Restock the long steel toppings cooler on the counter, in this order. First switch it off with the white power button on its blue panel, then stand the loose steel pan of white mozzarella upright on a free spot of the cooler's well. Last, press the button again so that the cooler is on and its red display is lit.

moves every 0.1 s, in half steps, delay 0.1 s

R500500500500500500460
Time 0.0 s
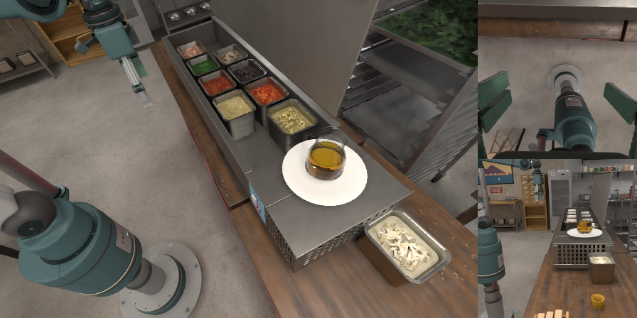C552 R411604403500600500544500410164e293501296

R508506491502500499460
R520518474503500495460
R535532456505500490500
R551542440505500485460
R557548429507500481460
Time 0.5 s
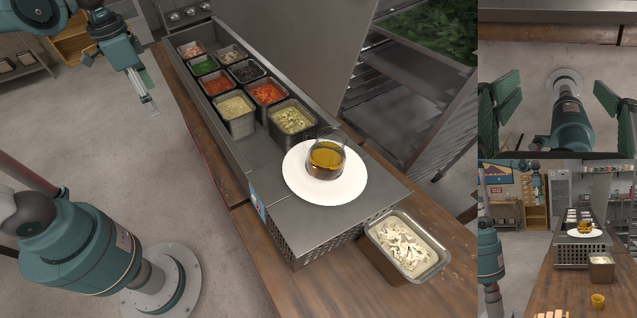C552 R417610396504600504544501410125e290501297

R557548426506500479460
R559550427506502479460
R561550427506502479460
R559550424503500479460
R559550424503500479460
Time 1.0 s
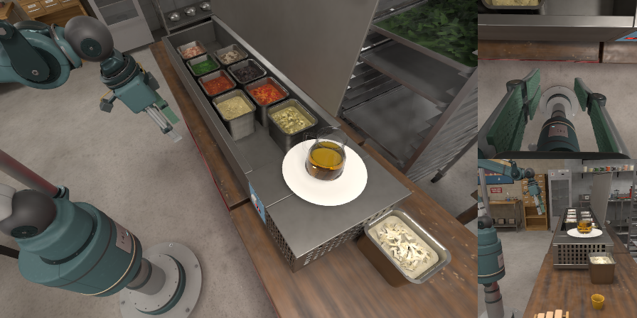C552 R433623376519597513545503411062e279503302

R560550426503502479460
R560550426503502479468
R560550426504502480500
R559550424504502480500
R559550424503502479500
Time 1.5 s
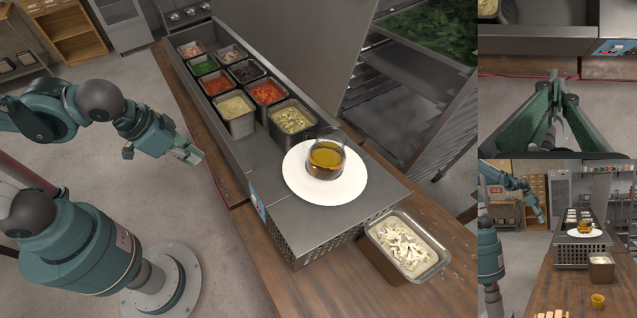C552 R450638356535591521545503411000e280502313

R559550427503502482500
R560550426503504482500
R562550425503504482500
R556548427504502483500
R554546431502502485500
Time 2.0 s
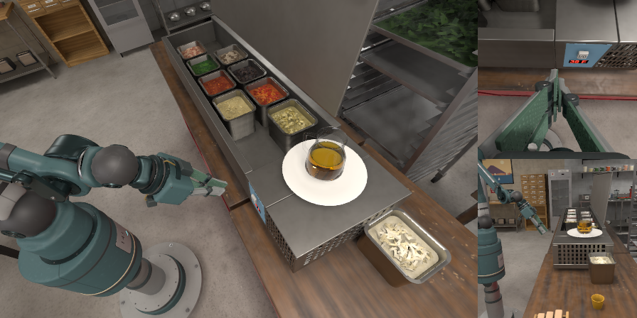C552 R467652335551582528545502411000e300497323

R545538445501502489500
R532526461499504493500
R517514477
R505504493497502500500
hold
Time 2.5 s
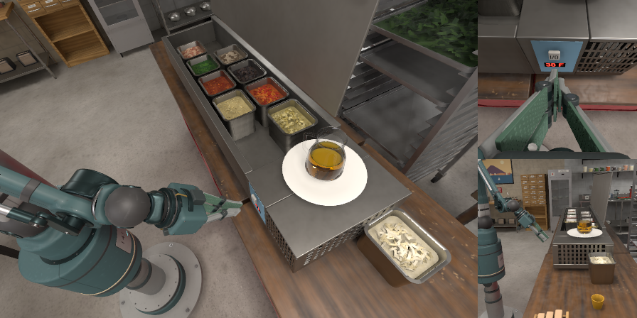C552 R476659324557576530545501411000e322496322

hold
R501502502
R512508505
R523514511
R527514513
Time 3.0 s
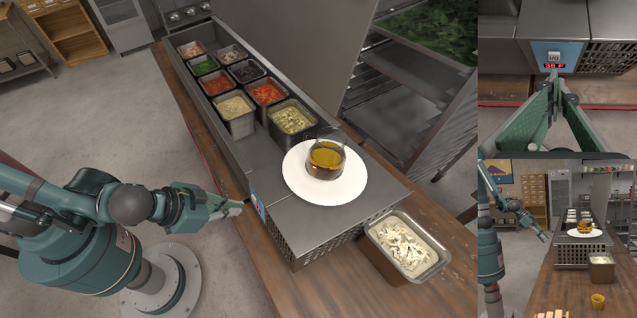C552 R477660325558577529544500410000e323496321

R523510511
R521506511
R518502511
R515500508
R514500504
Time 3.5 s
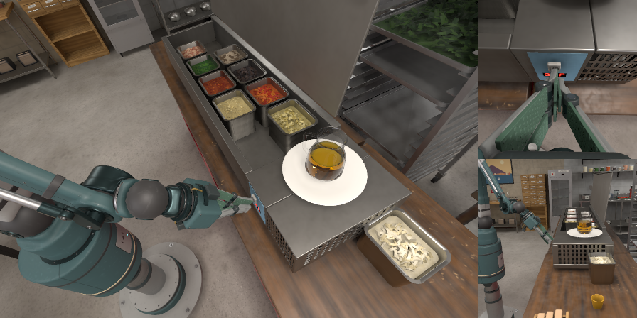C552 R483662328557577528544500410000e331496320

R510500502
R504500502
hold
hold
R484492490
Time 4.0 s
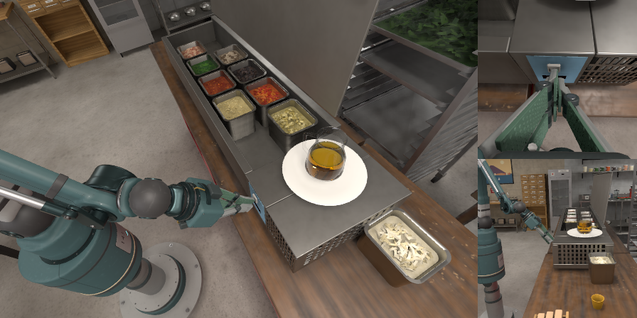C552 R484662329557577529544500410000e333496320

R467482478500502500540
R467466462498508504540
R485454452496516511540
R509444444495524515540
R533442444493528519540
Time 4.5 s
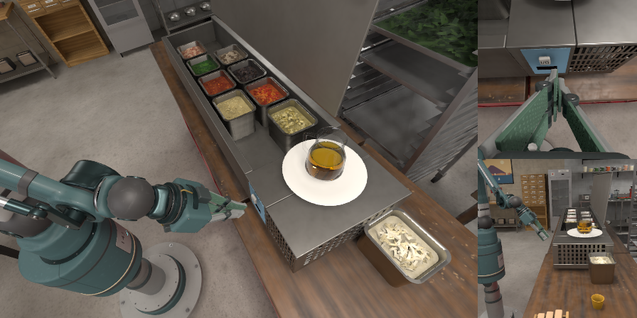C552 R479654319554581523537502407000e319496322

R549446444492530521540
R553448448493532519540
R561452452495532518540
R571460456496532517540
R583470461499534514540
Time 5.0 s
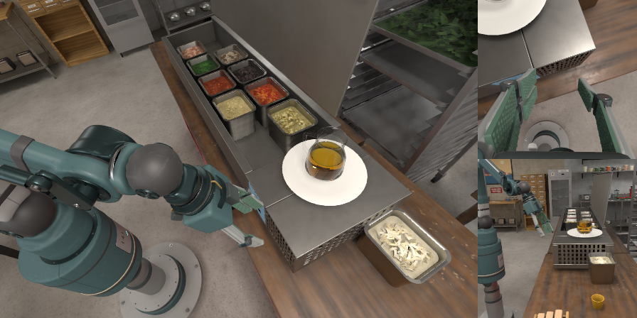C552 R493639305541591505509502400091e322496322

R594476468504536510540
R601484473505534509540
R602488477505534509527
R605492480505534509500
R605494480505534509500
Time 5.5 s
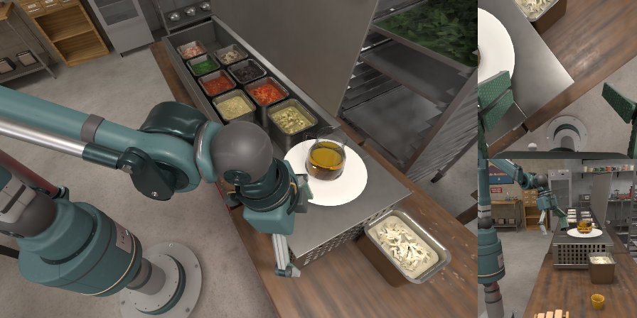C552 R520634297529596498475505403160e349498318

R605500483505534509500
R604506488505534509500
R603512493505534509500
R602520498505534509500
R599526504505534509500
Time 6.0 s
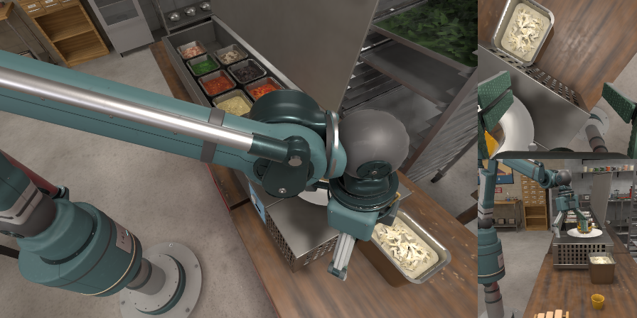C552 R549635294516599496444505417160e382509315

R597530508505532506500
R593538512505532506500
R590542514507532508500
R587546517507530508500
R578546519505528506500
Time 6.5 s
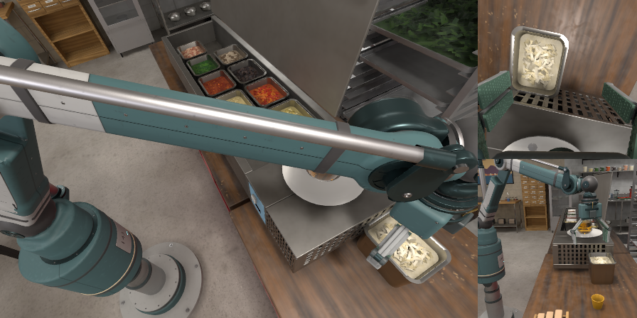C552 R575645297504600497420502440160e414529313

R560538517504522505500
R540526510504514502500
R518510505502506499500
R505504503
hold
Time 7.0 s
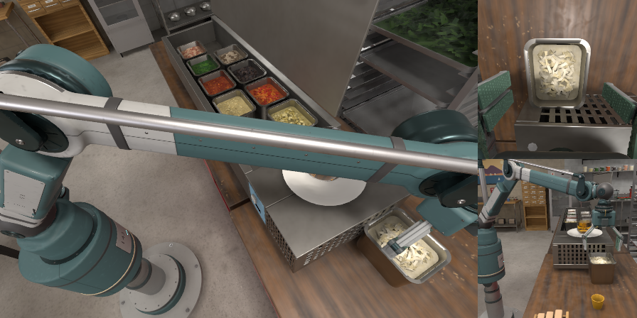C552 R587652300499600499412499453160e431545313

hold
R500520500
R502540499502498499500
R503548500
R500544500500498500460
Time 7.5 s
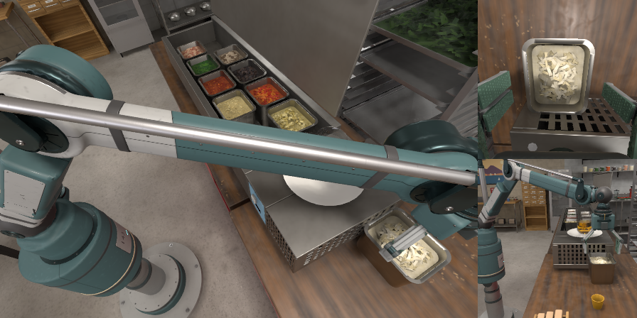C552 R588658300500600500412500452160e431545313

R500538500500500500460
R499530498500500500460
R500516500
R500504500498500501460
R500500500500500500470
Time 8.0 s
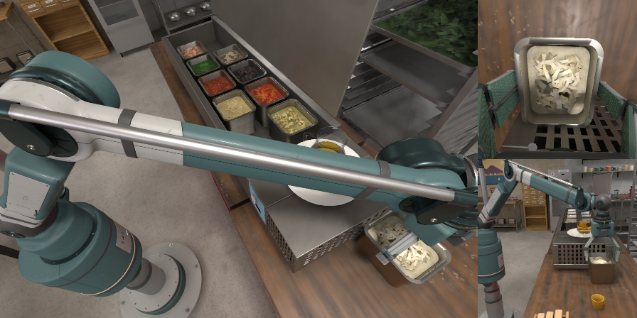C552 R588666300500600500412500452132e433547313

R501500502500500500500
hold
hold
hold
R500500500
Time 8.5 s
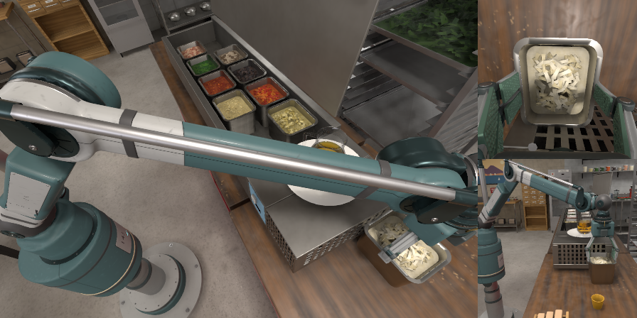C552 R588666300500600500412500452123e433547313

hold
hold
R502476496
R499450490
R487420479
